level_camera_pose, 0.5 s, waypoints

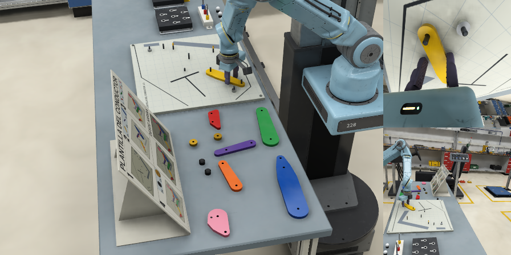R 81 1035 1509, -2 100 1, -61 0 -79, 40. Base. Camera 1061, -3 64 77, 100 5 0
R520759627498600501439500421040 B500500500

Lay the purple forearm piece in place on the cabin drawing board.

R520750625
